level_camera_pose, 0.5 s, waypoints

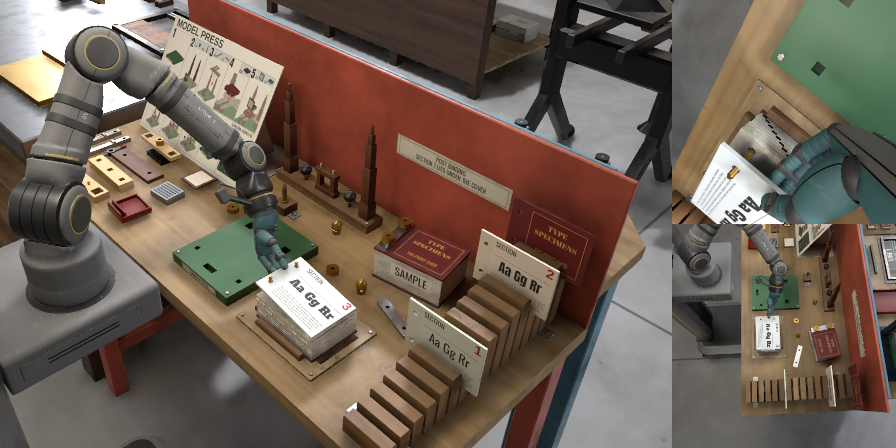R -75 798 926, 53 12 -84, -11 99 7, 6, tips 13 30 104, 17 50 105, 5 48 104. Base. Camera 1765, 2 60 80, 100 -3 0
R481699481553512416489599507006t500500500i500500500m500500500 B500500500

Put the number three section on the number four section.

R479696484554513417493599511009m500505501
